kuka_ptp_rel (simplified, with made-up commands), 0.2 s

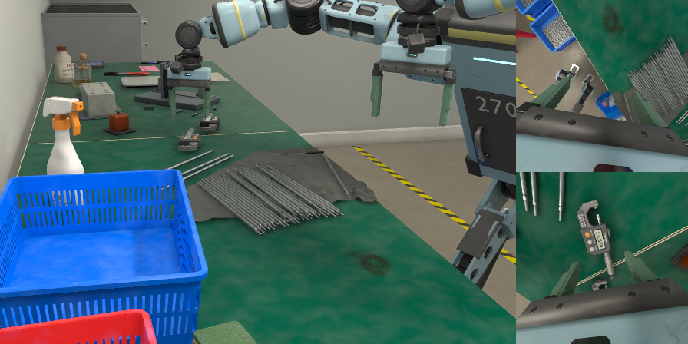R joints -19 108 17 46 124 -73 96, 398 -774 87, 1 0 -100, 71 -70 1, 80. L joints 154 4 -105 94 -58 78 103, 430 -50 232, 0 0 -100, 35 -93 0, 110. Torso joints 337. Camera 1321 564 485, -62 -71 -33, -76 65 2

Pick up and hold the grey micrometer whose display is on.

R: PTP_REL {A1 0.16, A2 -0.19, A3 -0.13, A4 0.45, A5 -0.20, A6 0.28, A7 0.25}
